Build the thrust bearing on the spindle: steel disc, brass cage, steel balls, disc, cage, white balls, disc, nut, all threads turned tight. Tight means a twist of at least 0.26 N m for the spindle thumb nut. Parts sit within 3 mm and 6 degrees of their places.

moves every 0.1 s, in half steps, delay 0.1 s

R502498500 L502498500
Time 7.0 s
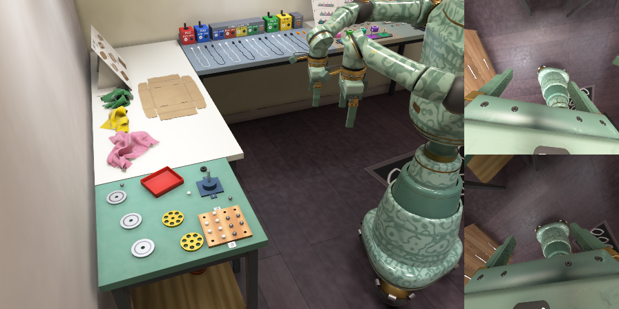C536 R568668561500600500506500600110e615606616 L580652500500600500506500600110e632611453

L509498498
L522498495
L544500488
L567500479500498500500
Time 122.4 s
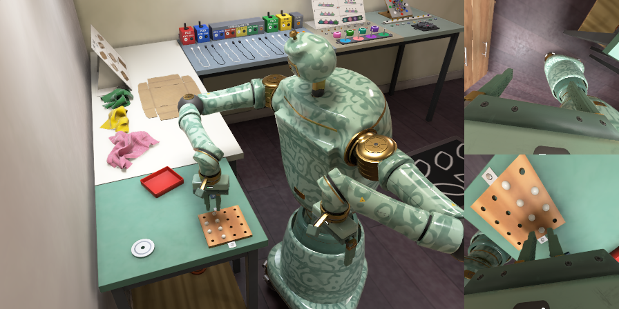C536 R475722475500600500400500508023e456664545 L557701414507600504451500587110e617660383

hold
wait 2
R500508500
R500520500e502522500
R500530502500500502500
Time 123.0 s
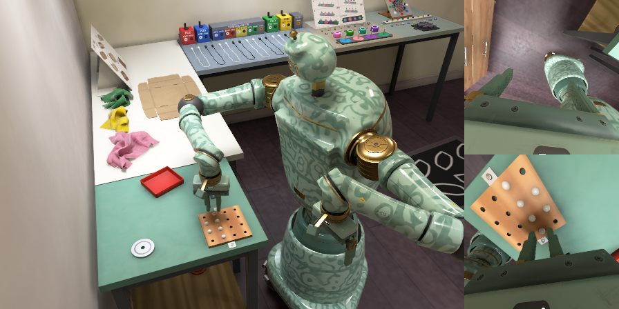C536 R475724475500600500400500508023e456666545 L557701414507600504451500587110e617660383

R500532502
R502524500
R502514500
hold
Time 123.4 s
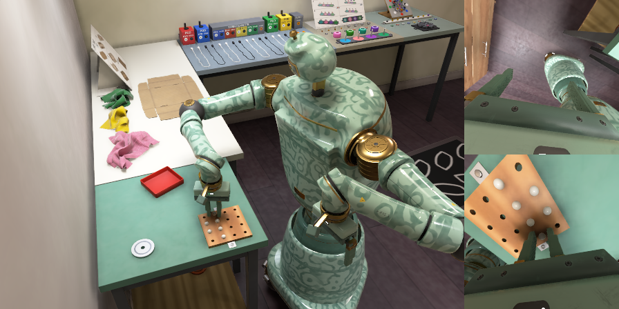C536 R475729475500600500400500508023e456669545 L557701414507600504451500587110e617660383

hold
R500498500500500500488
hold
hold
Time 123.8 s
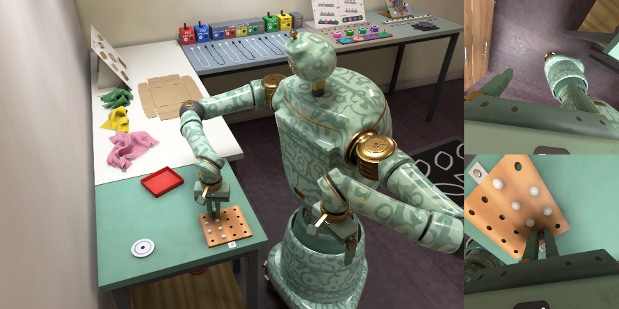C536 R475730475500600500400500508013e456670545 L557701414507600504451500587110e617660383

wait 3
R500488502
R499474504500502500500
R497452514500504500500
R493436527500508500500
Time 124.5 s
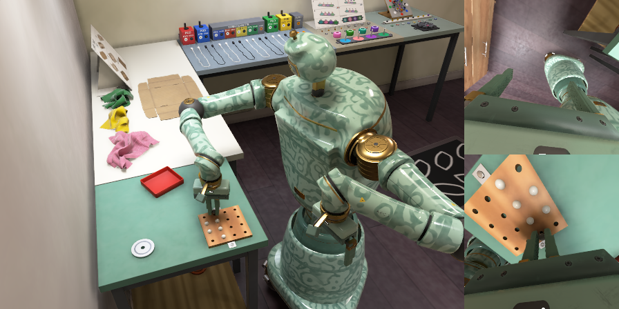C536 R475725476500600500400500509013e455666546 L557701414507600504451500587110e617660383

R485430546500512500500
R478434561500516500500
R473450576500516498500
R470470584500516498500
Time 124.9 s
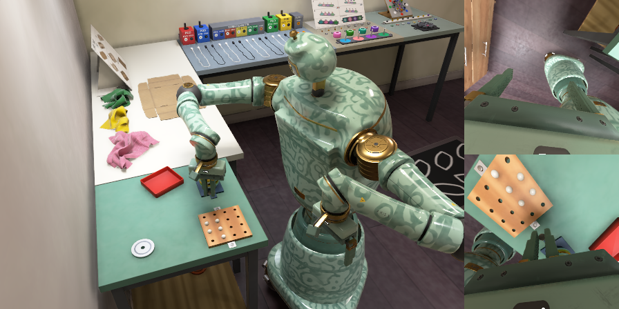C536 R471712486499600499402499518013e454658555 L557701414507600505451500587110e617660383

R470488586500514498500
R472498582502512500500e507506585
R477502569502508500500
R482504554
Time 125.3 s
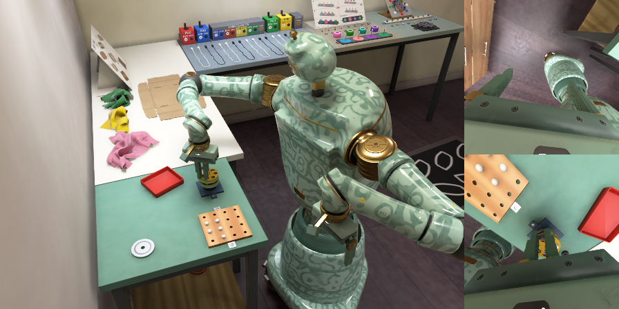C536 R465710503500600499404500527013e454655573 L557701414507600505450500587110e617660383

R487504534
R494504521
hold
R499502504
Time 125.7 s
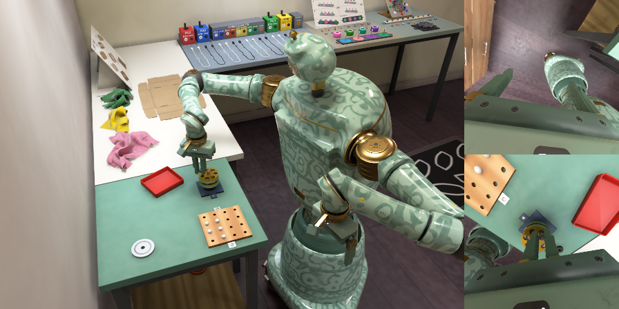C536 R462711510500600500404500528013e456657582 L557701414507600504451500587110e617660383

hold
R500500500500502500500
hold
hold
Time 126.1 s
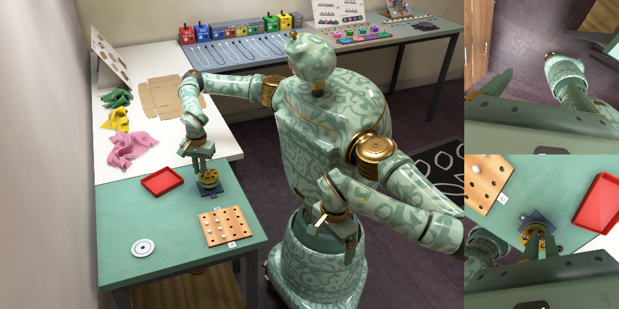C536 R462711510500600500404500528013e456657582 L557701414507600504451500587110e617660383

hold
R504506503
R507514505500498500500
R507520505
R504520503
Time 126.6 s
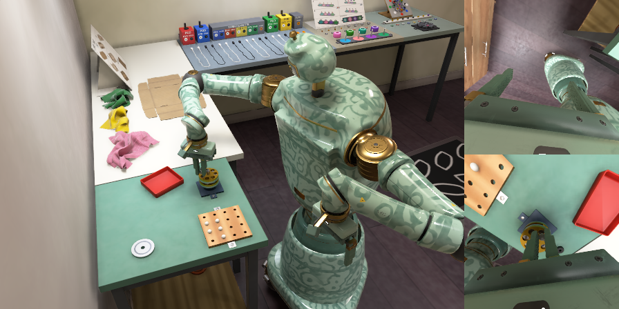C536 R463713510500600500404500528013e456658582 L557701414507600504451500587110e617660383

R502514500
R502506500500500500504
hold
hold
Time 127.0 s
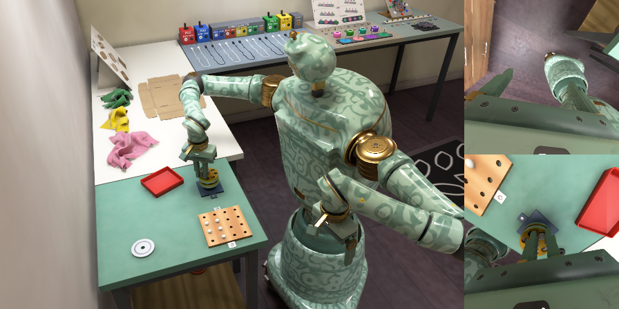C536 R463716510500600500404500528017e456660583 L557701414507600504451500587110e617660383

hold
hold
hold
hold
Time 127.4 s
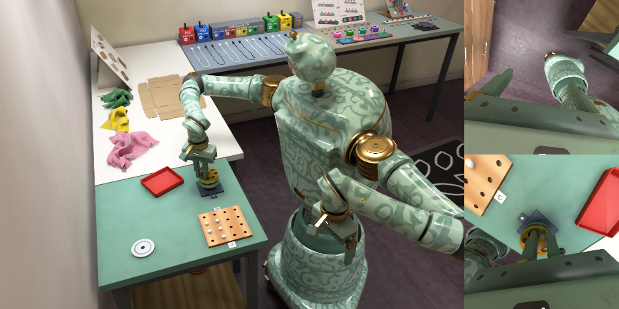C536 R463716510500600500404500528017e456660583 L557701414507600504451500587110e617660383

R498488500
R498476491
R508476467500502500500
R522484439500504500500
R530492418500506500500
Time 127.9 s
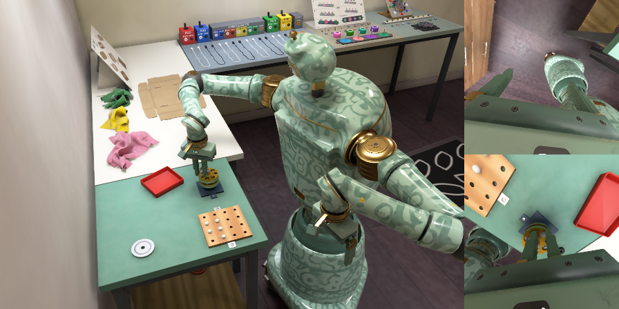C536 R464712507500600500404500528017e455657580 L557701414507600504451500587110e617660383

R533496409500508500506
R534504405500510500500
R536514405500510500500
R533526413500508500500
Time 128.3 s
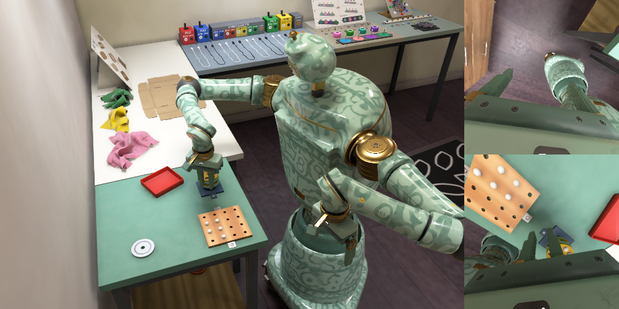C536 R470712489500600501406500533023e454655559 L557701414508600504451500587110e617660383

R529536422498506500500e513530421
R524540439498506502500
R519536455
R511524472
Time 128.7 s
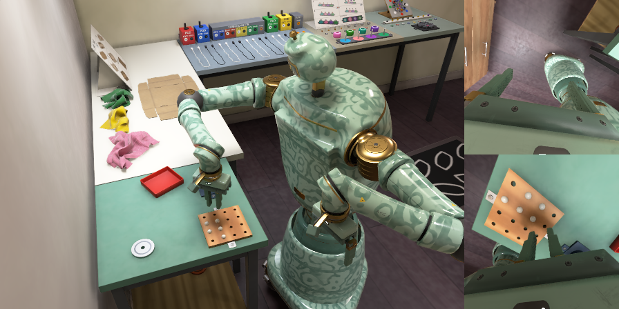C536 R476718473500600501408500538023e456659542 L557701414508600504451500587110e617660383

R505514483
R501506494
hold
hold
